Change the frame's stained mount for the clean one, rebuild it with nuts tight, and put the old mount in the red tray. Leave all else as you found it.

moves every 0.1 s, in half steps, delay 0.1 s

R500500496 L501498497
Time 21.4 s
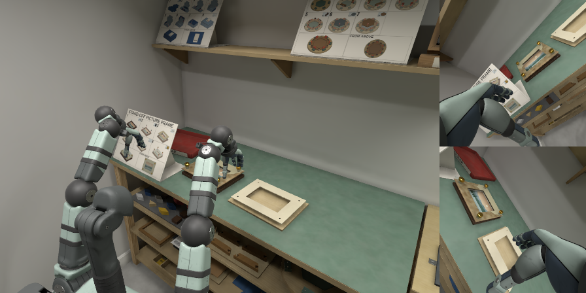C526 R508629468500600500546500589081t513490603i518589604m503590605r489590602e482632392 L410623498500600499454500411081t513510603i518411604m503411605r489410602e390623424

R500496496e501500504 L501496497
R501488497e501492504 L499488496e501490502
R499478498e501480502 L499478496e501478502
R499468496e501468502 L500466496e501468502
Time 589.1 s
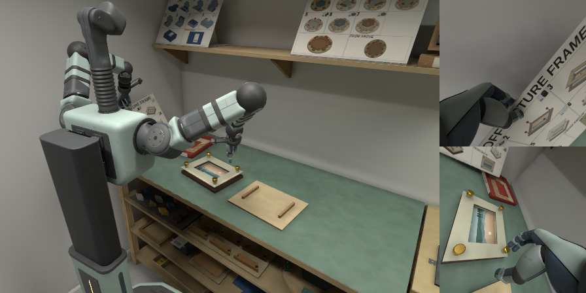C526 R509645523500600500501500600044t512511605i520568606m505568605r492534556e520554442 L374616611529596500583474450000t513467604i518458605m503457604r490457601e354533544

L531478478
L526474481
L521466484498500501500
L516462487497500502500
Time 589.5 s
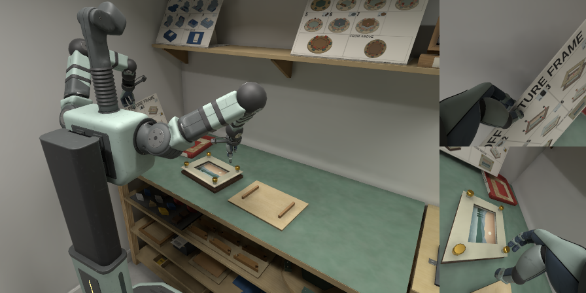C526 R509645523500600500501500600044t512511605i520568606m505568605r492534556e520554442 L380611607529596499583475450000t513468604i517458605m503458604r490458601e357530541

L512458489496500505500
L510458490493500508500
L509456492491500509500
L509458492491500509500
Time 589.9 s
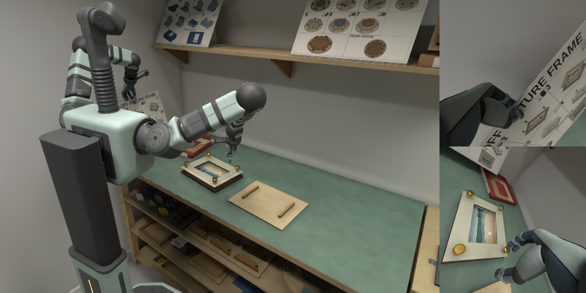C526 R509645522500600500501500600044t512511605i520568606m505568605r492534556e520554442 L383602606523597494584477451000t513468604i517458605m503458604r490458601e365528538

L507462492493500508500
L505468493494500506500
L502476495496500505500
hold
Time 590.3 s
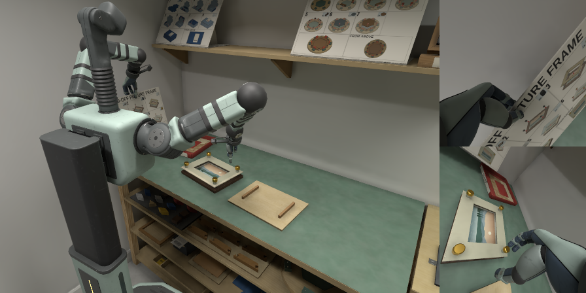C526 R509645522500600500501500600044t512511605i520568606m505568605r492534556e520554442 L384596604518598490585479452000t513468604i517458605m503458604r490458601e372527536

hold
hold
hold
hold
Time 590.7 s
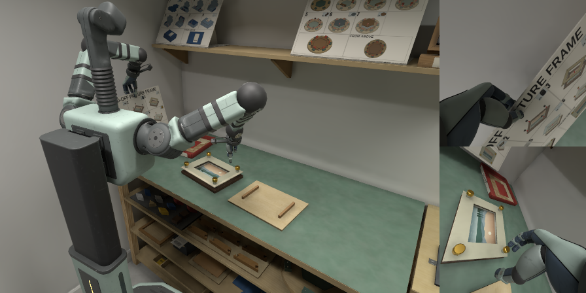C526 R509645523500600500501500600044t512511605i520568606m505568605r492534556e520554442 L384595605518598490585480452000t513468604i517458605m503458604r490458601e373527536

hold
Lm501505498r500500501
hold
hold
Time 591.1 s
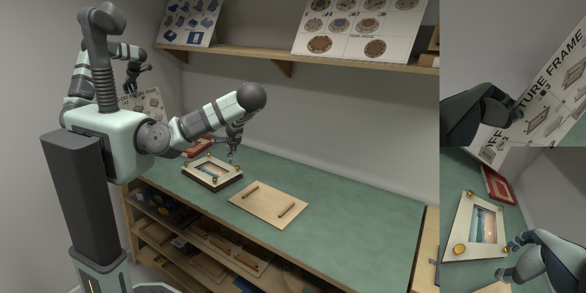C526 R509645522500600500501500600044t512511605i520568606m505568605r492534556e520554442 L384595604518598490585480452000t513468604i517458605m503458604r490457602e373527536

L495498496r500502499
hold
hold
hold
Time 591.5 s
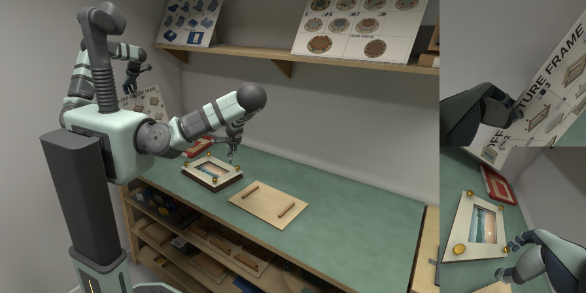C526 R509645522500600500501500600044t512511605i520568606m505568605r492534556e520554442 L384596604518598490585480452000t513468604i517458605m503458605r489457602e372527536

L515492489500508500500
L531488482500516500500
L541486479500522500500
L542488477500524500500
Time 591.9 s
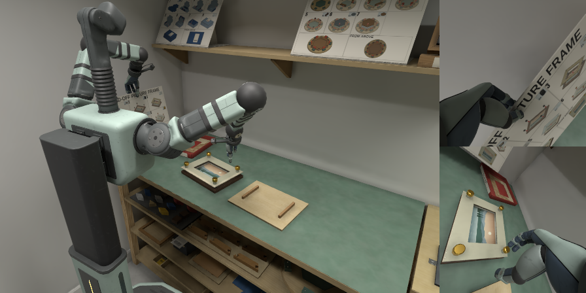C526 R509645523500600500501500600044t512511605i520568606m505568605r492534556e520554442 L390594602517598488580480444000t513468604i517458605m503458605r489458601e373525533

L542488477499524498500
L536488478499524498500
L522492483500526500500
L514494488500526500500
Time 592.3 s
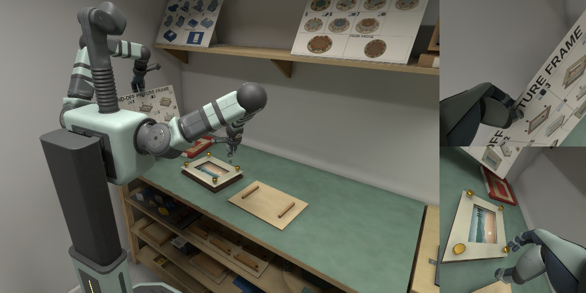C526 R509645522500600500501500600044t512511605i520568606m505568605r492534556e520554442 L398592597514598485568480430000t513468604i517458605m503458605r489458601e373523529

L508496489499526498500
L508496489499526498500
L508496489500524500500
L508498486500524500500
